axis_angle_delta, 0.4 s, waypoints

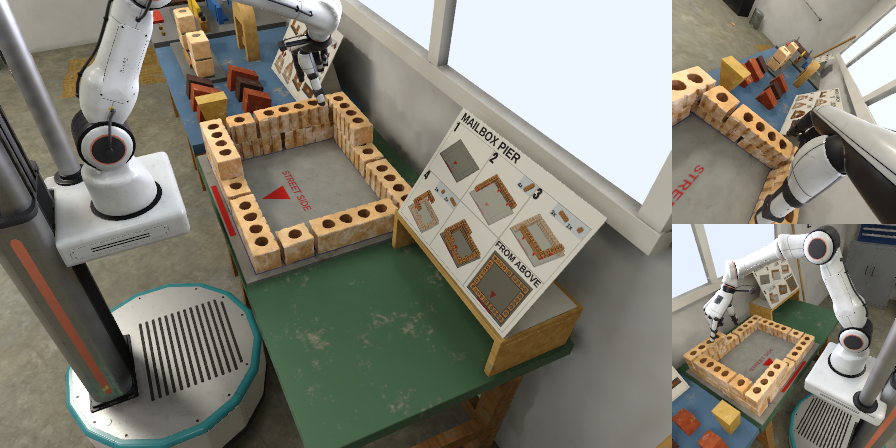R 631 193 273, 11 0 -99, 0 100 0, 98, tips 21 -15 175, 21 146 177, 9 62 105, -14 57 94, -30 55 85. Base. Camera 167 -1084 961, 29 68 -67, 92 -40 -1

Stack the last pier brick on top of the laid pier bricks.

done
